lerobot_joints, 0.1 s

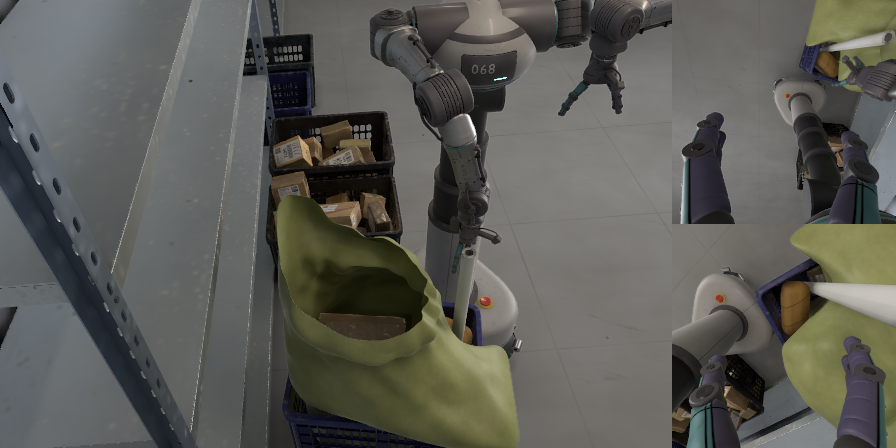R joints 94 -15 15 84 -56 -17 104, 295 -49 745, 0 0 -100, 85 -53 0, 83, tips 0 -50 96, 8 49 97, -8 49 97. L joints 129 48 76 117 120 92 -23, 271 150 1092, 0 0 -100, 0 -100 0, 83, tips 0 50 96, 8 -49 97, -8 -49 97. Torso joints 354. Camera 1161 -319 1718, -72 -1 -70, 5 100 -6
{"right_j1.pos": 93.7, "right_j2.pos": -15.4, "right_j3.pos": 14.7, "right_j4.pos": 84.4, "right_j5.pos": -56.4, "right_j6.pos": -16.6, "right_j7.pos": 103.7, "right_grip.pos": 100, "right_thumb_x.pos": 0.0, "right_thumb_y.pos": -49.8, "right_thumb_z.pos": 96.1, "right_index_x.pos": 7.6, "right_index_y.pos": 49.0, "right_index_z.pos": 96.9, "right_middle_x.pos": -7.6, "right_middle_y.pos": 49.0, "right_middle_z.pos": 96.9, "left_j1.pos": 128.7, "left_j2.pos": 47.7, "left_j3.pos": 75.9, "left_j4.pos": 117.5, "left_j5.pos": 119.5, "left_j6.pos": 91.9, "left_j7.pos": -22.9, "left_grip.pos": 100, "left_thumb_x.pos": 0.0, "left_thumb_y.pos": 50.0, "left_thumb_z.pos": 96.0, "left_index_x.pos": 7.6, "left_index_y.pos": -49.3, "left_index_z.pos": 96.7, "left_middle_x.pos": -7.6, "left_middle_y.pos": -49.3, "left_middle_z.pos": 96.7, "t1.pos": 353.7}

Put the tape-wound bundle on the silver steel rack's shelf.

{"right_j1.pos": 94.5, "right_j2.pos": -15.3, "right_j3.pos": 15.0, "right_j4.pos": 85.3, "right_j5.pos": -56.8, "right_j6.pos": -16.6, "right_j7.pos": 104.3, "right_grip.pos": 100, "right_thumb_x.pos": 0.0, "right_thumb_y.pos": -49.8, "right_thumb_z.pos": 96.1, "right_index_x.pos": 7.6, "right_index_y.pos": 49.0, "right_index_z.pos": 96.9, "right_middle_x.pos": -7.6, "right_middle_y.pos": 49.0, "right_middle_z.pos": 96.9, "left_j1.pos": 129.2, "left_j2.pos": 47.5, "left_j3.pos": 76.1, "left_j4.pos": 116.8, "left_j5.pos": 120.1, "left_j6.pos": 92.5, "left_j7.pos": -23.3, "left_grip.pos": 100, "left_thumb_x.pos": 0.0, "left_thumb_y.pos": 50.0, "left_thumb_z.pos": 96.0, "left_index_x.pos": 7.6, "left_index_y.pos": -49.3, "left_index_z.pos": 96.7, "left_middle_x.pos": -7.6, "left_middle_y.pos": -49.3, "left_middle_z.pos": 96.7, "t1.pos": 330.0}
